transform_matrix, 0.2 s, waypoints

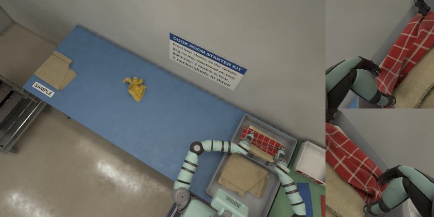R 729 -185 82, 21 1 -98, 97 9 21, 58, tips 12 4 105, 18 74 105, 3 74 105. L 722 24 83, 21 1 -98, -97 11 -20, 58, tips 13 -4 104, 17 -74 105, 4 -74 105. Base. Camera 113 296 1707, 28 20 -94, 54 -84 -2
right matrix: -0.085 0.974 0.209 0.729 0.996 0.086 0.008 -0.185 -0.010 0.208 -0.978 0.082; gripper: 0.058; thumb: 0.012 0.004 0.105; index: 0.018 0.074 0.105; middle: 0.003 0.074 0.105
left matrix: -0.107 -0.973 0.206 0.722 -0.994 0.110 0.006 0.024 -0.029 -0.205 -0.978 0.083; gripper: 0.058; thumb: 0.013 -0.004 0.104; index: 0.017 -0.074 0.105; middle: 0.004 -0.074 0.105
base: 0.000 0.000 0.000

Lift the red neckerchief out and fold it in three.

right matrix: -0.085 0.976 0.201 0.724 0.996 0.087 0.003 -0.184 -0.015 0.200 -0.980 0.089; thumb: 0.013 0.004 0.105; middle: 0.003 0.075 0.105
left matrix: -0.107 -0.975 0.193 0.717 -0.994 0.111 0.008 0.025 -0.029 -0.191 -0.981 0.090; thumb: 0.013 -0.004 0.105; index: 0.017 -0.075 0.105
